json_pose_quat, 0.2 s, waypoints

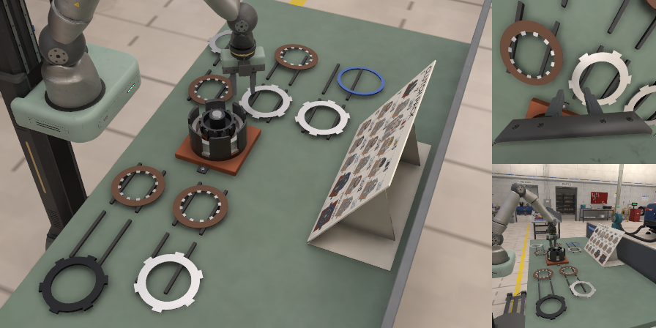R 469 169 62, 0 -1 -100, 87 49 0, 38. Base. Camera 1011 -1057 1178, -28 63 -73, 92 39 -1
{"arm": {"position": [0.469, 0.169, 0.062], "rotation": [0.003, 0.504, 0.864, -0.004], "gripper": 0.038}, "base": [0.000, 0.000, 0.000]}

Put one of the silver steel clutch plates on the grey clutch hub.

{"arm": {"position": [0.469, 0.170, 0.060], "rotation": [0.002, 0.503, 0.864, -0.003]}}
